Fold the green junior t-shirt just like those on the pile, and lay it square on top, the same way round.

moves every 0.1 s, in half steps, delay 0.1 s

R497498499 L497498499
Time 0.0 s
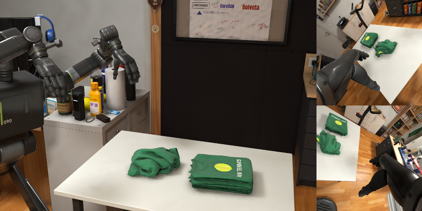C518 R404591566500600500575500433096t515488623i521606624m504606625r487607622l472604602e330568531 L458598648500600500425500567096t515512623i521394624m504394625r487393622l472396602e421589729

R496494500 L496492500
R495482502e500488504 L495480502e492480506
R495466502499500498500e499474507 L495466502499500498500e483458510
R493454503e496462511 L495454502e479440511
R495446502e494458511 L494446501e479432507
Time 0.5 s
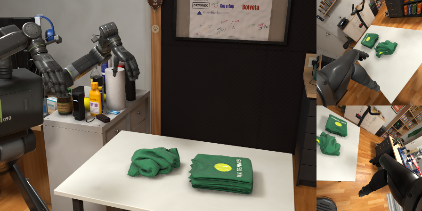C518 R403585567500600500575500433096t515488623i521606624m504606625r487607622l472604602e330563532 L458592648500600499425501567096t515512623i521394624m504394625r487393622l472396602e418581730

R496448500e495456513 L496448500e483434505
R499452498e496458511 L499450498e483436505
R499456498e495458509 L499454498e485442506
R499456498e495458509 L499456498e487444506
R498460496e494460507 L497460499e489448505
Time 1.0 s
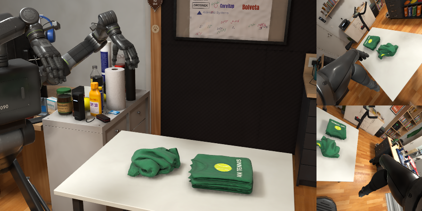C518 R403572567500600500575500433096t515488623i521606624m504606625r487607622l472604602e328552535 L458579649500600500425500567096t515512623i521394624m504394625r487393622l472396602e414564731

R499460498e494460507 L499460498e491450504
R499460498e496460506 L499458498e493450503
R499458498e496458506 L499456498e493446503
R498458496e496458506 L498456496e493446503
R498458496e496458506 L498456496e492446501
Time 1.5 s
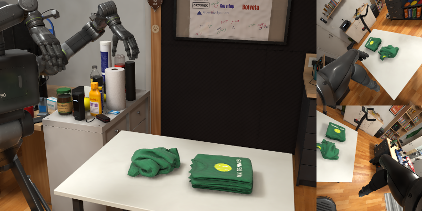C518 R403562567500600500575500433096t515488623i521606624m504606625r487607622l472604602e327541536 L458569648500600500425500567096t515512623i521394624m504394625r487393622l472396602e411549732

R498458496e498460505 L498458496e494448501
R498462496e500462504 L499462498e496452502
R499470498e500464500 L501470497e499460503
R499484498e500478500 L501482497500500500500e501474502
L499494498
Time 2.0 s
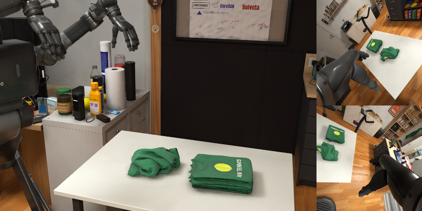C518 R403554567500600500575499433096t515488623i521606624m504606625r487607622l472604602e326533536 L458561648500600500425501567096t515512623i521394624m504394625r487393622l472396602e410539732

R499500498501500502500
hold
R497496499
hold
B501500501
B505501509
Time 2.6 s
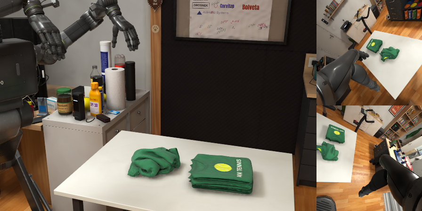C518 R404554567499600500575500433096t515488623i521606624m504606625r487607622l472604602e326532536 L458561648500600500425500567096t515512623i521394624m504394625r487393622l472396602e410538732

B513503523
B523506539
B531509552
L510504493501500502500 B537510562
B540511567
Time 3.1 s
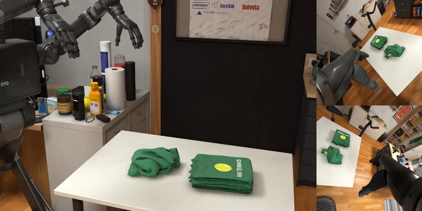C518 R422554573500600500583500444096t515488623i521606624m504606625r487607622l472604602e355532533 L466561661500600500417500556096t515512623i521394624m504394625r487393622l472396602e407538739

B540511568
B537511563
L492494501 B532509556
B525507543
B516504529
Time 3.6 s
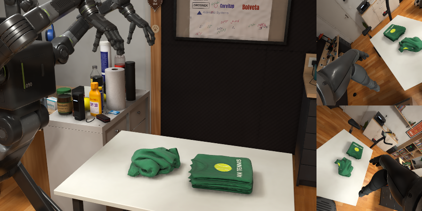C518 R455554591499600500594501465096t515488623i521606624m504606625r487607622l472604602e395532535 L477561686500600500406500535096t515512623i521394624m504394625r487393622l472396602e400538748

B507502513
hold
hold
hold
hold
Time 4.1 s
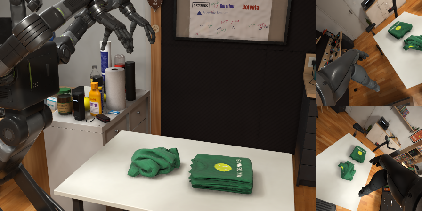C518 R458554594500600500595500468096t515488623i521606624m504606625r487607622l472604602e399532536 L476560690500600500405500532096t515512623i521394624m504394625r487393622l472396602e399538749

hold
hold
hold
hold
hold
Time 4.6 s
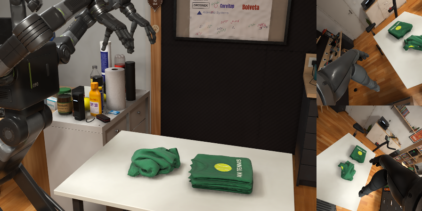C518 R459554594499600500595500468096t515488623i521606624m504606625r487607622l472604602e399532536 L477561691500600500405500532096t515512623i521394624m504394625r487393622l472396602e399538749

L499500498
L503504501498498501500
L508510503494496501500
L511514506489496500500e500516509
L515520509487494501500e496520511
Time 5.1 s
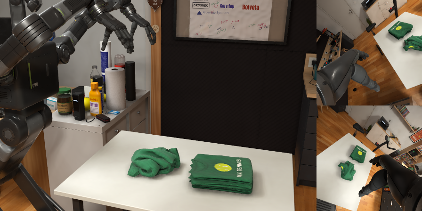C518 R458554594500600500595500468096t515488623i521606624m504606625r487607622l472604602e399532536 L477562691500600498405500531096t515512623i521394624m504394625r487393622l472396602e400539749

L518528512483492501500e499526512
L522538510481490502500e500536515
L526542510478490501500e503540516
L530550509475488502500e505544515
L530558504471488504500e506548515
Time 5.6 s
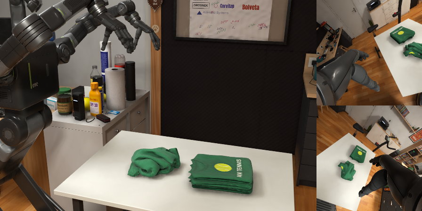C518 R458554594500600500595500468096t515488623i521606624m504606625r487607622l472604602e399532536 L483571693499598482403503523096t515512623i521394624m504394625r487393622l472396602e399546753

L530566500471488504500e508556514
L532572493469488505500e512562512
L533580485468488507500e515562509
L531586476466488508500e516564506
L528590464466488508500e521568502
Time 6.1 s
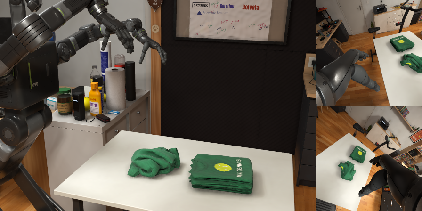C518 R458554594500600500595500468096t515488623i521606624m504606625r487607622l472604602e399532536 L493591692497588453401503510096t515512623i521394624m504394625r487393622l472396602e403565756

L525590452466490508500e523566497
L519594439466492508500e527566492
L512596427465494509500e531564486
L506592414467496510500e537562479
L500588406470498511500e541560473
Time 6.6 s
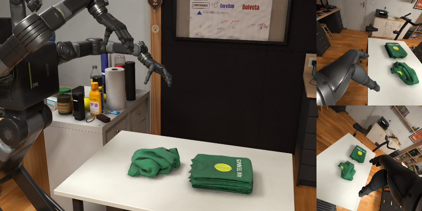C518 R459554594500600500595500468096t515488623i521606624m504606625r487607622l472604602e399532536 L498613678495571430400497504096t515512623i521394624m504394625r487393622l472396602e409579754

L497580403473498508500e540554472
L525560428481494487500e539544470
L560532458494490461500e536538469
L571510473500492445500e535530469
L559498470500498441500e535528469
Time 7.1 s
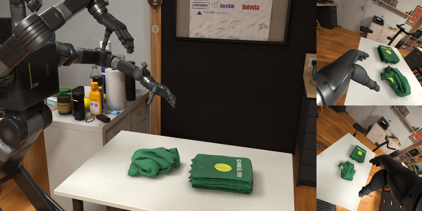C518 R459554594500600500595500468096t515488623i521606624m504606625r487607622l472604602e399532536 L507630657505556417400510500096t515512623i521394624m504394625r487393622l472396602e421594745

L539492459498508442500e534524468
L520490447501516443500e535522465
L509498435507524442500e539522459
L497504429511528441500e541520454
R497498499 L484508424514534442500
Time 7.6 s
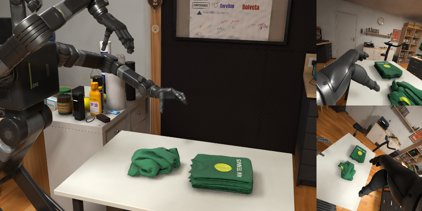C518 R459554594500600500595500468096t515488623i521606624m504606625r487607622l472604602e399532536 L515630645521550416416554510096t515512623i521394624m504394625r487393622l472396602e429599737

L471512425515536445500
L462516429513538450500
L456520439514538457500
L454520446514538463500
L456520456512534468500
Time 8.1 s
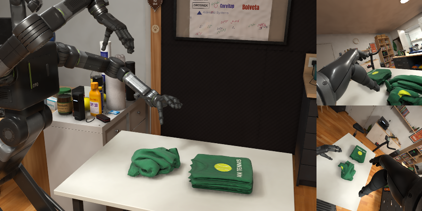C518 R459554594500600500595500468096t515488623i521606624m504606625r487607622l472604602e399532536 L508634627517551416458581540096t515512623i521394624m504394625r487393622l472396602e438602725

L458522464510532474500
L464520472510528478500
L471516480508524483500
L476510486506518489500
L483508490505512491500
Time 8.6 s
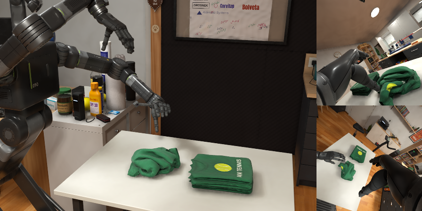C518 R459554594500600500595500468096t515488623i521606624m504606625r487607622l472604602e399532536 L498640618507556417491583555096t515512623i521394624m504394625r487393622l472396602e443601718

hold
L495498498
hold
hold
hold
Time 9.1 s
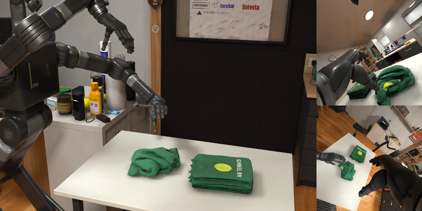C518 R459554594500600500595500468096t515488623i521606624m504606625r487607622l472604602e399532536 L496642617505557418497582557096t515512623i521394624m504394625r487393622l472396602e444601717

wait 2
L497496499
hold
L497494497
hold
L497496499
hold
L497500499t500498500i500501500r500502500l500501501
L498502495t500493502i500503501m500502500
L498502490t500497501i500503501m500504500r500504500l500503502
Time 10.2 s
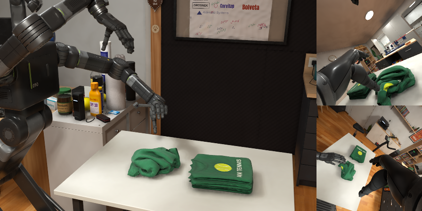C518 R459554594500600500595500468096t515488623i521606624m504606625r487607622l472604602e399532536 L495641617505557418497582557096t515511623i521395624m504394625r487394622l472396602e444601717

L497502488t500498501i500503501m500504500r500503500
L497504488t500497500i500505500m500504500r500504500
L498504490i500502500m500501500r500503500l500502501
L498502490t500490502i500504501m500502500r500505500l500504502
L498502490t500498500i500503500m500504500l500503501
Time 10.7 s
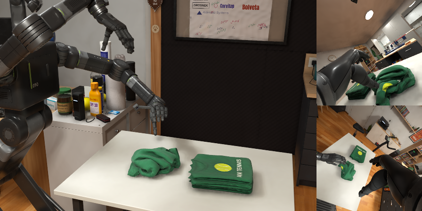C518 R459554594500600500595500468096t515488623i521606624m504606625r487607622l472604602e399532536 L495643615505557418497582557090t515504625i521401625m504399625r488400622l472400605e445603714

L498504490t500498499i500504500m500505500r500505500l500502501
L499506487m500505500r500504500
L499504487t500498499i500503499m500505500r500505500l500504502
L497504488t500495500i500503500m500505500r500504500l501502501
L497504488t500494500i500504500m500505500r500505500l501503501
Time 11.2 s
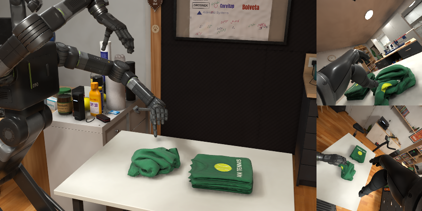C518 R459554594500600500595500468096t515488623i521606624m504606625r487607622l472604602e399532536 L496644612505557418497582557080t515500624i521406626m504405625r488407622l472404606e445604712

L497506488t500494500i500505500m500505500r500505500l500504502
L499506487t500495500m500505500r500505500l500508502
L499506487t500495500i500505500m500505500r500505500l500507501
L498504486t500495500i500505500m500505500r500505500l500504500
L498504486t500495500i500505500m500505500r500505500l499499499
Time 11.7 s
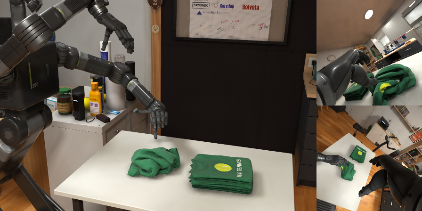C518 R459554594500600500595500468096t515488623i521606624m504606625r487607622l472604602e399532536 L496646609505557418497582557064t515492624i521413625m504414625r488415622l473415610e446605710

L499504487t500496500i500505500m500505500r500505500l499502498
L497504488t500496500i500505500m500505500r500505500l499503498
L497504488t500496500i500505500m500505500r500505500l500504498
L497504488t500496500i500505500m500505500r500505500
L499504487t500496500i500505500m500505500r500505500l500505500
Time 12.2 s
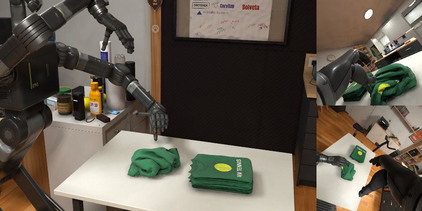C518 R459554594500600500595500468096t515488623i521606624m504606625r487607622l472604602e399532536 L496648606505557418497582557049t515485624i521421625m504422625r488423622l473421609e446607707

L500504489t500496500i500505500m500505500r500504500l500505500
L498504490t500496500i500505500m500505500r500505500l500505500
L498504490t500496500i500505500m500505500l500504500
L497504488t500496500i500505500m500505500r500505500l500505500
L498504490t500496500i500505500m500504500l500504500
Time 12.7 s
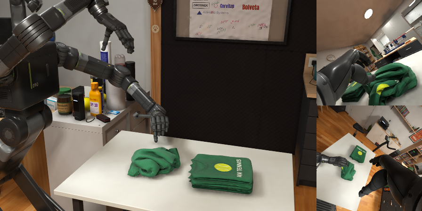C518 R459554594500600500595500468096t515488623i521606624m504606625r487607622l472604602e399532536 L496650603505557418497582557033t515478624i521430625m504431625r488431622l473428609e447608704

L498504490t500496500i500505500m500505500r500505500l500505500
L498504490t500496500i500504500
L498504490t500496500
L498506495t499496500
L498510496t500496499i500503499m500502499
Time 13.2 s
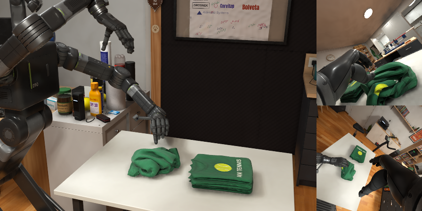C518 R459554594500600500595500468096t515488623i521606624m504606625r487607622l472604602e399532536 L496652601505557418497582557022t516473624i521436625m504436625r488436622l472434609e447610702

L497512497t500499500i500501500m500501500
L496512495t500498500i500501500
L498514495t500494499i500502500m500501500
L498516495t500499500i500499500m500499500
L498516496
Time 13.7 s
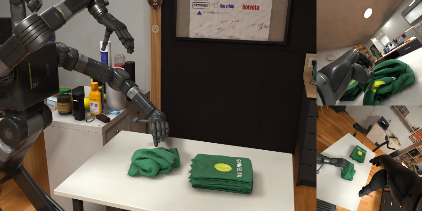C518 R459554594500600500595500468096t515488623i521606624m504606625r487607622l472604602e399532536 L496655600505557418497582557015t515468624i521438625m504437625r488436622l472434609e447612699

L498516496t500503501
L498516496
L498516495
L498514495
L497510493
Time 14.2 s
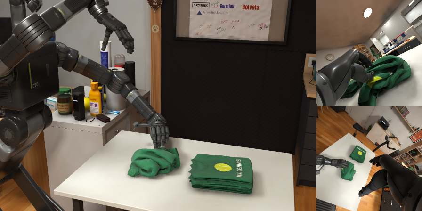C518 R459554594500600500595500468096t515488623i521606624m504606625r487607622l472604602e399532536 L496660599505557418497582557018t515470624i521437625m504436625r488436622l472434609e446615696

L498506490
L499504487
L499502483
L498500486
L499498492
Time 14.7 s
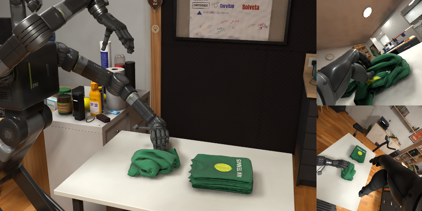C518 R459554594500600500595500468096t515488623i521606624m504606625r487607622l472604602e399532536 L496663597505557418497582557018t515470625i521437625m504436625r488436622l472434609e446616692

hold
hold
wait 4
Lt500496500i500504500m500504500r500504500l500504500
Lt501491497i500504499m500502499r500505500l500505500
Lt502480493i500510497m500505498r500505500l500505500
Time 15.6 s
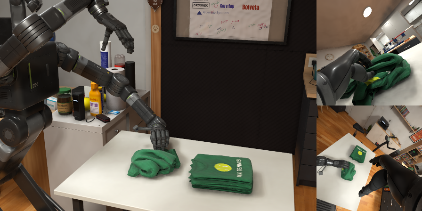C518 R459554594500600500595500468096t515488623i521606624m504606625r487607622l472604602e399532536 L496663596505557418497582557012t515466624i521440625m504439625r488440622l472437609e446616691

Lt503472488i500514495m500507497r500504500l500504500
hold
Li499512495
Lt502480491i499514495m500505499r500501500l500501500
Lt502480490m500506498r500501500l500501500
Lt502480490i499515494r500502500l500502500
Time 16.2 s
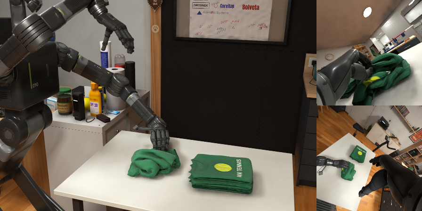C518 R459554594500600500595500468096t515488623i521606624m504606625r487607622l472604602e399532536 L496663596505557418497582557000t517455621i522441625m504442624r488444622l472442609e446616691

Lt502480490i498516494m500507498
hold
Lt502479490r500501500l500501500
Li499517494
L498492505m501507497r500501500l500501500
L498484514t502478489i499518493r500501500
L497478523502500499500l501501500e508478527
L496474526e507476532
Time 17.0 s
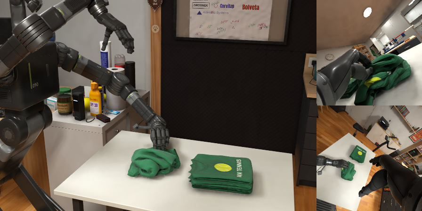C518 R459554594500600500595500468096t515488623i521606624m504606625r487607622l472604602e399532536 L496661598505557418497582557000t516455622i521441626m504443625r488447622l472445609e446616693

L496472526r500501500
L494472522
L494468520500502500500
L493466518
L493464518
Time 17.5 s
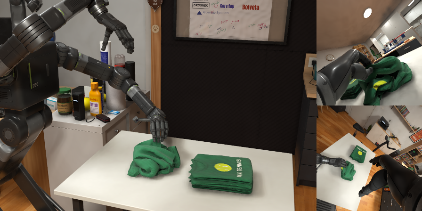C518 R459554594499600500595500468096t515488623i521606624m504606625r487607622l472604602e399532536 L495653604504558419497582558000t516455622i521441626m504443625r488448622l473445609e447609703

L493464518
L493462518
L493460518
L492458517
L489460516
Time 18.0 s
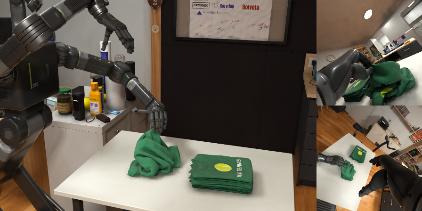C518 R459554594499600500595500468096t515488623i521606624m504606625r487607622l472604602e399532536 L494645609504558419497582558000t516455622i521441626m504443625r488448622l473445609e446604710

L490460513
L491460510
L491462508
L490462507
L490462507
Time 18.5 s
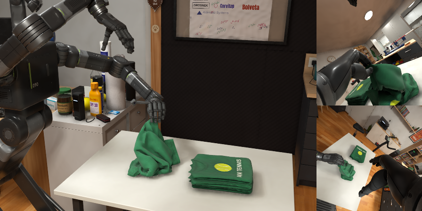C518 R459554594499600500595500468096t515488623i521606624m504606625r487607622l472604602e399532536 L492635612504558419497581558000t516455622i521441626m504443625r488448622l473445609e445599717

L489462505
L493470503
L496484500
L497494499
hold
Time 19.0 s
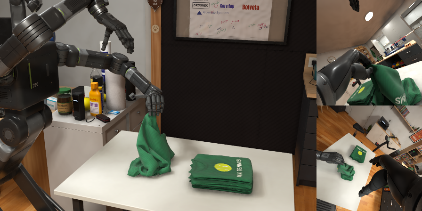C518 R459554594500600500595500468096t515488623i521606624m504606625r487607622l472604602e399532536 L491629613504558419497582558000t516455622i521441626m504443625r488448622l473445609e444595721

hold
hold
hold
hold
hold
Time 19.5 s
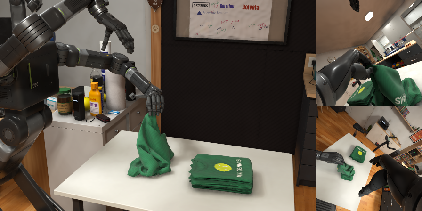C518 R459554594500600500595500468096t515488623i521606624m504606625r487607622l472604602e399532536 L491629613504558419497582558000t516455622i521441626m504443625r488448622l473445609e444595721

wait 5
R497502499504502500500
R497506499512504501500
R500512500516508502500
R503516501523512503500
R503520501530516504500e500520480
R503524501536520506500e498524475
